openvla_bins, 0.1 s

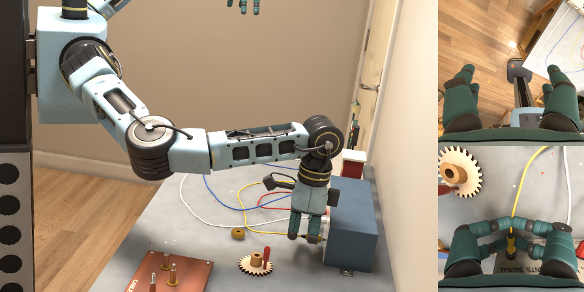R 157 187 1108, -13 92 36, 18 -34 92, 0, tips 19 -4 109, 19 7 109, -19 11 108, -19 -11 108. L 68 -401 1638, -9 93 36, 28 37 -89, 112, tips 19 66 131, 19 -66 131, -19 -66 131, -19 66 131. Base. Camera 582, 9 -93 -36

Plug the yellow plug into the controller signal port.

130 128 128 128 128 128 0 128 128 128 128 128 128 128 128 128 128 128 128 128 128 128 128 128 128 255 128 128 128 128 128 128 128 128 128 128 128 128 128 128 128
